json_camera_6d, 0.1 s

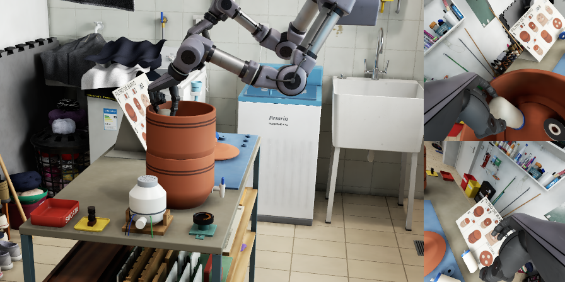R -60 -364 2450, -1 96 30, -96 7 -28, 67, tips 15 6 124, 24 87 126, 5 87 125, -11 40 66, -27 38 59. L -150 -89 1862, -1 96 27, 88 14 -46, 27, tips 15 -17 124, 23 -73 126, 5 -45 63, -12 -43 56, -28 -40 51. Base. Camera 754, 2 -96 -29
{"right": {"position": [-0.060, -0.364, 2.450], "rotation": [0.287, 0.287, -0.914, -0.958, 0.072, -0.278], "gripper": 0.067, "thumb": [0.015, 0.006, 0.124], "index": [0.024, 0.087, 0.126], "middle": [0.005, 0.087, 0.125], "ring": [-0.011, 0.040, 0.066], "little": [-0.027, 0.038, 0.059]}, "left": {"position": [-0.150, -0.089, 1.862], "rotation": [0.479, -0.228, 0.848, 0.878, 0.139, -0.459], "gripper": 0.027, "thumb": [0.015, -0.017, 0.124], "index": [0.023, -0.073, 0.126], "middle": [0.005, -0.045, 0.063], "ring": [-0.012, -0.043, 0.056], "little": [-0.028, -0.040, 0.051]}, "base": [0.000, 0.000, 0.000]}

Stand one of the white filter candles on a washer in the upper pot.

{"right": {"position": [-0.060, -0.365, 2.451], "rotation": [0.287, 0.287, -0.914, -0.958, 0.072, -0.278], "gripper": 0.066, "thumb": [0.015, 0.006, 0.124], "index": [0.024, 0.088, 0.126], "middle": [0.005, 0.087, 0.125], "ring": [-0.012, 0.041, 0.065], "little": [-0.027, 0.037, 0.059]}, "left": {"position": [-0.151, -0.089, 1.864], "rotation": [0.834, -0.132, 0.536, 0.551, 0.245, -0.798], "gripper": 0.011, "thumb": [0.021, -0.056, 0.111], "index": [0.020, -0.036, 0.110], "middle": [0.005, -0.045, 0.063], "ring": [-0.012, -0.043, 0.056], "little": [-0.028, -0.040, 0.051]}, "base": [0.000, 0.000, 0.000]}
